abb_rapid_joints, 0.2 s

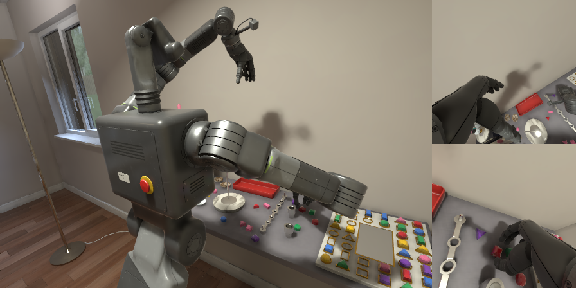R joints 48 45 -71 94 22 -72 82, 511 -269 36, 0 0 -100, 90 -43 0, 35, tips 15 22 124, 24 72 126, 6 72 126, -10 40 66, -21 39 59. L joints 128 4 -77 75 88 -103 72, 420 -66 591, 0 0 -100, -100 0 0, 96, tips 15 12 123, 21 -106 124, 4 -106 125, -13 -107 122, -28 -104 102. Torso joints 376. Base. Camera -379 -496 608, 76 58 -29, 58 -81 -9
T_ROB_R: MoveAbsJ [47.5,44.9,-71.2,94.4,22.5,-71.6,82.4], vmax, fine, tool0;
T_ROB_R: g_MoveTo 35.1;
T_ROB_R: Set_thumb [15.2,21.7,124.5];
T_ROB_R: Set_index [23.8,71.5,125.6];
T_ROB_R: Set_middle [6.3,72.0,125.5];
T_ROB_R: Set_ring [-9.7,40.2,65.7];
T_ROB_R: Set_little [-21.0,39.2,59.4];
T_ROB_L: MoveAbsJ [128.4,3.6,-76.6,75.2,87.7,-103.4,71.5], vmax, fine, tool0;
T_ROB_L: g_MoveTo 96.0;
T_ROB_L: Set_thumb [15.1,12.0,123.1];
T_ROB_L: Set_index [21.1,-105.7,124.2];
T_ROB_L: Set_middle [4.0,-106.2,125.3];
T_ROB_L: Set_ring [-12.5,-106.9,121.6];
T_ROB_L: Set_little [-28.1,-104.4,102.2];
Set_torso [375.9];
Set_base [0.0,0.0,0.0];

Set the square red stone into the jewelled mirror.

T_ROB_R: MoveAbsJ [46.6,44.6,-71.5,92.8,21.7,-69.3,81.9], vmax, fine, tool0;
T_ROB_R: g_MoveTo 25.7;
T_ROB_R: Set_thumb [15.2,26.7,124.5];
T_ROB_R: Set_index [23.8,65.4,125.6];
T_ROB_R: Set_middle [6.3,66.9,125.5];
T_ROB_R: Set_ring [-9.7,40.8,66.1];
T_ROB_R: Set_little [-20.8,38.6,59.5];
